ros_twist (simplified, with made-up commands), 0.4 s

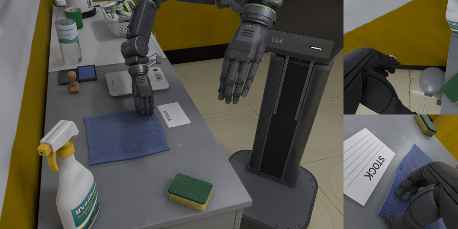R 404 -383 14, 1 2 -100, 70 71 2, 29, tips 13 18 105, 18 60 105, 3 60 105, -10 61 102, -23 63 92. L 589 -50 304, 0 0 -100, -100 0 0, 81, tips 13 10 103, 18 -89 104, 3 -90 105, -11 -90 102, -24 -88 86. Camera 1116 108 622, -70 -39 -59, -49 87 0

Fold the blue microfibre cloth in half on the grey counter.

right_twist: {linear: {x: 0.000, y: 0.000, z: 0.000}, angular: {x: 0.00, y: 0.00, z: 0.00}}
right_gripper: {position: 0.027}
right_thumb: {thumb_x: -0.001, thumb_y: 0.008, thumb_z: 0.000}
right_index: {index_x: 0.000, index_y: -0.004, index_z: -0.001}
right_middle: {middle_x: 0.000, middle_y: -0.006, middle_z: -0.001}
right_ring: {ring_x: 0.000, ring_y: -0.008, ring_z: 0.000}
right_little: {little_x: 0.000, little_y: -0.005, little_z: 0.000}
left_twist: {linear: {x: 0.000, y: 0.000, z: 0.000}, angular: {x: 0.00, y: 0.00, z: 0.00}}
left_gripper: {position: 0.081}
left_thumb: {thumb_x: 0.000, thumb_y: 0.000, thumb_z: 0.000}
left_index: {index_x: 0.000, index_y: 0.000, index_z: 0.000}
left_middle: {middle_x: 0.000, middle_y: 0.000, middle_z: 0.000}
left_ring: {ring_x: 0.000, ring_y: 0.000, ring_z: 0.000}
left_little: {little_x: 0.000, little_y: 0.000, little_z: 0.000}
